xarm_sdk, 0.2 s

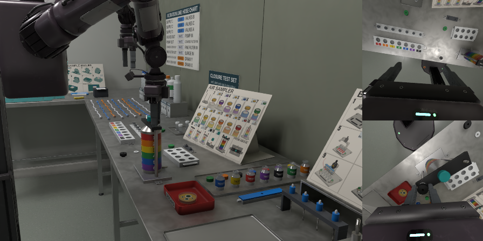R 390 -177 210, 0 0 -100, 56 83 0, 30. L 435 270 366, 0 0 -100, 0 -100 0, 110. Base. Camera 22 -1150 454, 42 88 -23, 90 -43 1
right.set_servo_cartesian([389.5, -177.0, 210.3, 179.9, 0.0, 146.3])
right.set_gripper_position(228)
left.set_servo_cartesian([434.6, 270.3, 365.9, 180.0, 0.1, 0.0])
left.set_gripper_position(850)
base.move(0.0, 0.0, 0.0)

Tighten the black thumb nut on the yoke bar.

right.set_servo_cartesian([389.3, -176.6, 210.0, 179.9, 0.0, 142.0])
right.set_gripper_position(127)
left.set_servo_cartesian([434.8, 270.7, 365.8, 179.9, 0.1, 0.0])
base.move(-0.2, 0.1, 0.0)
